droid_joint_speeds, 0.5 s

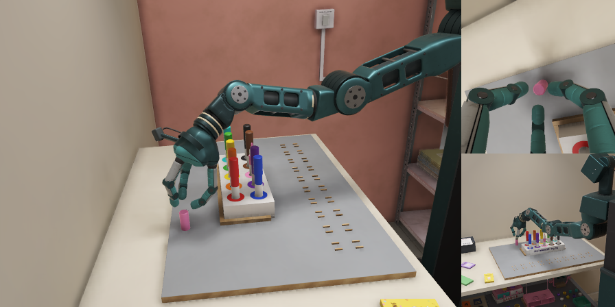R joints 7 66 36 27 -49 140, 805 -40 89, 34 0 -94, -87 -39 -31, 32, tips 0 -24 153, 21 12 153, -21 12 152. Torso joints 537. Camera 947 638 498, -32 -85 -41, -93 38 -6

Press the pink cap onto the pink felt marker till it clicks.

[-0.01, -0.01, 0.00, -0.01, 0.04, 0.01, 0.79, 0.000, 0.000, 0.000, 0.000, 0.000, 0.000, 0.000, 0.000, 0.000, 0.000]
